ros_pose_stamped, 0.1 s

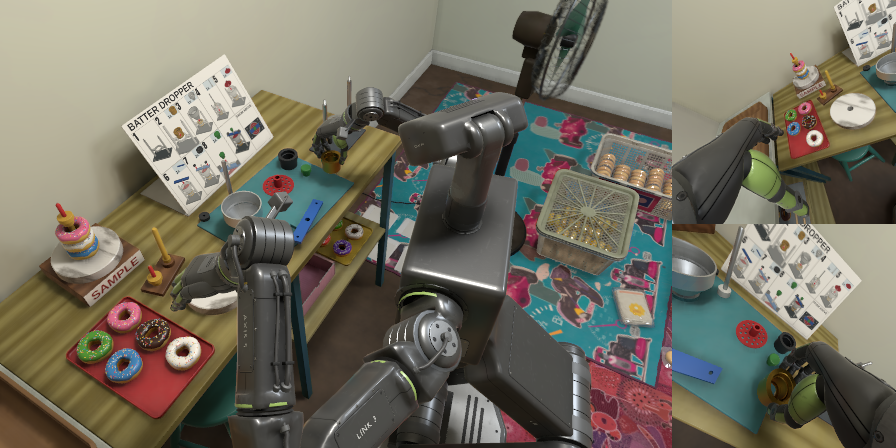R 399 -375 905, 0 -1 -100, 98 -22 0, 50, tips 15 14 124, 22 80 126, 4 80 126, -12 73 121, -28 75 109. L 374 255 1115, 0 0 -100, -100 0 0, 96, tips 15 12 123, 21 -106 124, 4 -106 125, -13 -107 122, -28 -104 102. Base. Camera 51 626 1791, 22 -64 -74, -95 -30 -1
right_pose: {position: {x: 0.3987, y: -0.3755, z: 0.9052}, orientation: {x: 0.780, y: 0.626, z: -0.002, w: 0.004}}
right_gripper: {position: 0.0505}
right_thumb: {thumb_x: 0.0151, thumb_y: 0.0143, thumb_z: 0.1243}
right_index: {index_x: 0.0222, index_y: 0.0797, index_z: 0.1257}
right_middle: {middle_x: 0.0042, middle_y: 0.0799, middle_z: 0.1256}
right_ring: {ring_x: -0.0121, ring_y: 0.0725, ring_z: 0.1214}
right_little: {little_x: -0.0278, little_y: 0.0755, little_z: 0.1093}
left_pose: {position: {x: 0.3739, y: 0.2546, z: 1.1145}, orientation: {x: 0.708, y: -0.706, z: -0.001, w: 0.001}}
left_gripper: {position: 0.0960}
left_thumb: {thumb_x: 0.0150, thumb_y: 0.0120, thumb_z: 0.1231}
left_index: {index_x: 0.0211, index_y: -0.1057, index_z: 0.1242}
left_middle: {middle_x: 0.0040, middle_y: -0.1062, middle_z: 0.1253}
left_ring: {ring_x: -0.0125, ring_y: -0.1069, ring_z: 0.1215}
left_little: {little_x: -0.0281, little_y: -0.1044, little_z: 0.1022}
base: {forward: 0.0000, left: 0.0000, turn_left: 0.000}

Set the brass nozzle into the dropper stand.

right_pose: {position: {x: 0.3958, y: -0.4049, z: 0.9495}, orientation: {x: 0.781, y: 0.625, z: -0.002, w: 0.003}}
right_gripper: {position: 0.0355}
right_thumb: {thumb_x: 0.0170, thumb_y: 0.0389, thumb_z: 0.1195}
right_index: {index_x: 0.0211, index_y: 0.0640, index_z: 0.1235}
right_middle: {middle_x: 0.0047, middle_y: 0.0700, middle_z: 0.1235}
right_ring: {ring_x: -0.0121, ring_y: 0.0724, ring_z: 0.1214}
right_little: {little_x: -0.0277, little_y: 0.0753, little_z: 0.1093}
left_pose: {position: {x: 0.3734, y: 0.2546, z: 1.1148}, orientation: {x: 0.708, y: -0.706, z: -0.001, w: 0.001}}
